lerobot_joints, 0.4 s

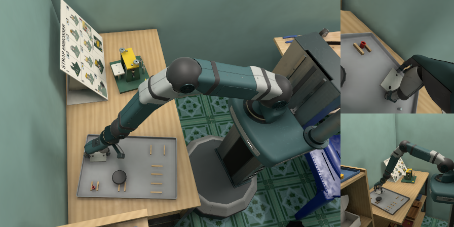R joints 14 63 88 -9 -1, 680 -138 18, 0 -1 -100, 97 -23 1, 43, tips 14 6 124, 16 85 126, 6 43 65. Torso joints 719. Base. Camera 614 303 1083, -25 -43 -87, -93 37 8
{"j1.pos": 13.9, "j2.pos": 63.4, "j3.pos": 88.5, "j4.pos": -9.3, "j5.pos": -0.9, "grip.pos": 44, "thumb_x.pos": 14.3, "thumb_y.pos": 6.5, "thumb_z.pos": 124.4, "index_x.pos": 15.6, "index_y.pos": 84.7, "index_z.pos": 125.6, "middle_x.pos": 6.3, "middle_y.pos": 43.4, "middle_z.pos": 64.5, "t1.pos": 719.3, "forward.pos": 0.0, "left.pos": 0.0, "turn_left.pos": 0.0}

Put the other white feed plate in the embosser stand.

{"j1.pos": 14.8, "j2.pos": 63.6, "j3.pos": 89.4, "j4.pos": -10.7, "j5.pos": 14.2, "grip.pos": 29, "thumb_x.pos": 16.3, "thumb_y.pos": 18.5, "thumb_z.pos": 124.4, "index_x.pos": 16.2, "index_y.pos": 72.9, "index_z.pos": 125.2, "middle_x.pos": 6.3, "middle_y.pos": 44.4, "middle_z.pos": 62.5, "t1.pos": 719.3, "forward.pos": 0.0, "left.pos": 0.0, "turn_left.pos": 0.0}
